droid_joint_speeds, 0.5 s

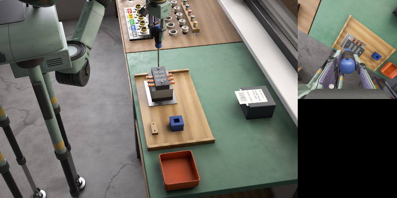R joints -60 117 52 103 51 115 95, 581 -12 280, 1 1 -100, 40 -92 0, 31. Torso joints 600. Base. Camera 219 -1094 1012, 20 69 -69, 96 -30 -1

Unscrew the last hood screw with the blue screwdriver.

[-0.02, 0.01, 0.01, 0.00, -0.01, -0.03, 1.17, 0.82, 0.001, 0.000, 0.000, 0.000]
